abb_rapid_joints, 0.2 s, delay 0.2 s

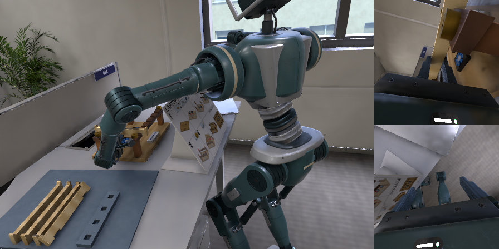R joints 90 43 -79 129 -84 98 -93, 327 -133 209, 0 0 -100, 0 -100 0, 110. L joints 59 89 -114 83 -134 -66 118, 409 464 110, 80 -60 0, 0 0 -100, 27. Torso joints 345. Base. Camera -617 766 605, 77 -48 -43, -56 -82 -9
T_ROB_R: MoveAbsJ [89.7,43.4,-79.5,129.5,-83.6,98.1,-93.4], vmax, fine, tool0;
T_ROB_R: g_MoveTo 110.0;
T_ROB_L: MoveAbsJ [59.3,88.5,-113.5,82.9,-134.0,-66.0,117.8], vmax, fine, tool0;
T_ROB_L: g_MoveTo 26.9;
Set_torso [345.2];
Set_base [0.0,0.0,0.0];

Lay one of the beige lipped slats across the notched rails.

T_ROB_L: MoveAbsJ [59.0,88.2,-113.7,82.6,-133.5,-66.5,117.1], vmax, fine, tool0;
T_ROB_L: g_MoveTo 44.9;
Set_base [-0.1,0.0,0.0];
